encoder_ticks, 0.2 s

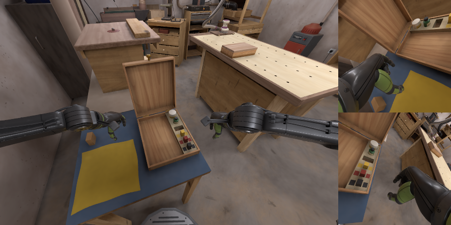R joints 82 61 -89 133 48 -78 76, 424 -200 134, -1 -1 -100, 100 0 -1, 20, tips 15 22 124, 15 72 126, 6 43 74, -10 40 66, -22 40 59. L joints 92 65 -107 122 52 -52 56, 459 223 104, 1 0 -100, -96 28 -1, 44, tips 16 -6 124, 15 -88 126, 7 -43 74, -10 -40 66, -21 -39 59. Torso joints 434. Base. Camera 104 -2 580, 70 -1 -71, -2 -100 0
2978,2740,1037,3558,2591,1158,2912,20,15,22,124,15,72,126,6,43,74,-10,40,66,-22,40,59,3098,2785,833,3439,2637,1459,2686,44,16,-6,124,15,-88,126,7,-43,74,-10,-40,66,-21,-39,59,434,0,0,2048

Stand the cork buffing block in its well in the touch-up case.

2978,2739,1037,3557,2591,1158,2912,20,15,23,124,15,71,126,6,43,75,-10,40,66,-22,40,59,3093,2853,846,3425,2633,1430,2710,44,15,-7,124,15,-88,126,7,-43,74,-10,-40,65,-21,-39,59,434,0,0,2048
